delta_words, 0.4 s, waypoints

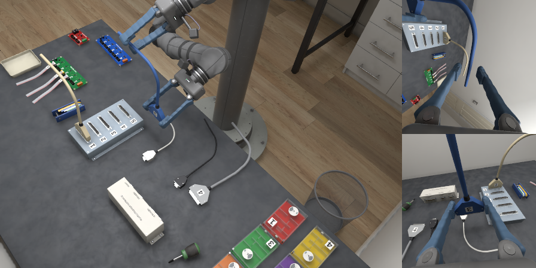R -66 923 719, -71 40 -58, -65 -5 76, 68. L -139 728 813, -77 48 -42, -35 -86 -37, 41. Camera 1073, 6 82 58, 100 -8 0

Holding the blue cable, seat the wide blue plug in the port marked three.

R right 0 close 10 L near 1 tipaway 0 close 38
